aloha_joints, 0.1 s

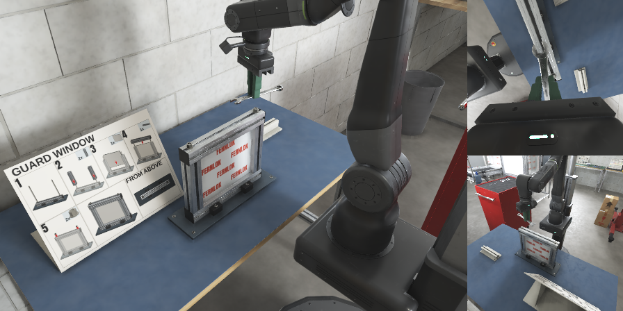R joints -3 16 91 0 73 110, 465 -45 1113, 0 0 -100, 96 -28 0, 13. Torso joints 483. Base. Camera -149 688 1608, 55 -58 -60, -72 -69 1
[-0.052, 0.282, 1.587, -0.001, 1.269, 1.912, 0.12, 0.483, 0.000, 0.000, 0.000]

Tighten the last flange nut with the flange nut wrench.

[-0.170, 0.329, 1.521, 0.006, 1.293, 1.748, 0.00, 0.483, 0.000, 0.000, 0.000]
